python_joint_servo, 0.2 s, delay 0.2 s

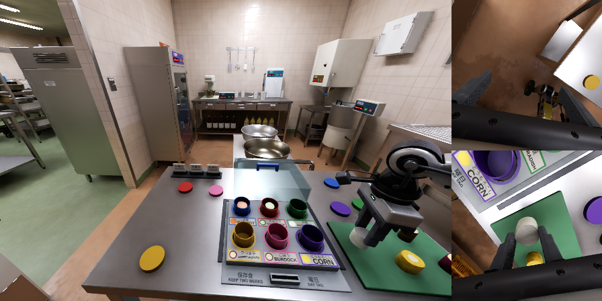R joints 79 83 -75 119 -89 94 -33, 349 -366 86, -1 0 -100, 93 -37 -1, 38. L joints 104 94 -73 118 -81 112 41, 307 428 219, 14 4 -99, 26 -96 -1, 110. Torso joints 378. Base. Camera 131 -6 432, 89 -6 -45, -7 -100 0
right.servo_j([1.375, 1.455, -1.316, 2.072, -1.557, 1.637, -0.577])
right.gripper.move(0.038)
left.servo_j([1.821, 1.641, -1.275, 2.067, -1.418, 1.951, 0.707])
left.gripper.move(0.110)
torso.move(0.378)
base.move(0.000, 0.000, 0.000)

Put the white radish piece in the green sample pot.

right.servo_j([1.521, 1.135, -1.387, 1.864, -1.547, 1.712, -0.463])
right.gripper.move(0.035)
left.servo_j([1.824, 1.638, -1.272, 2.064, -1.415, 1.957, 0.708])
torso.move(0.376)
